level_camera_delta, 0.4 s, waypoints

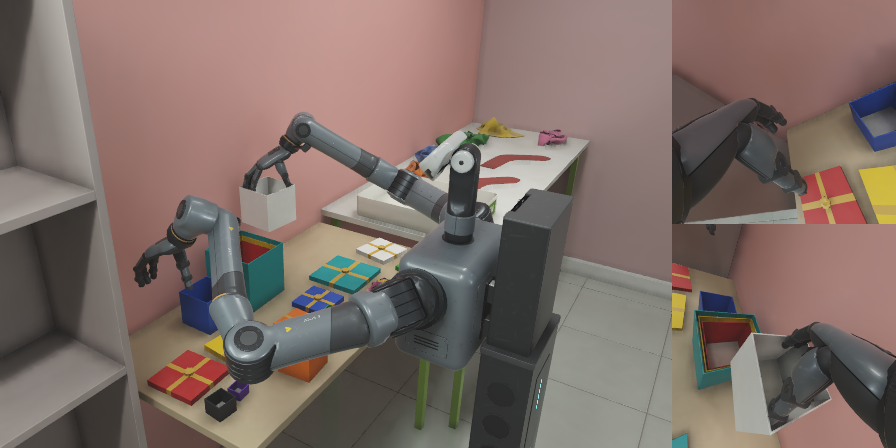R -194 653 1672, -1 100 0, -98 -1 -18, 96, tips 13 -12 122, 29 101 124, 6 119 121, -18 104 119. L -391 705 1217, 0 100 1, 94 0 -33, 88, tips 17 6 124, 28 -99 124, 6 -99 125, -17 -99 121. Base. Camera 1698, 0 42 91, 100 -1 0

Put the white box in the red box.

R463485419500489501500t500485494i501508498m500500500r499507498 L500500500500500500501t500500500i500500501m500500500r500500500 B500500500
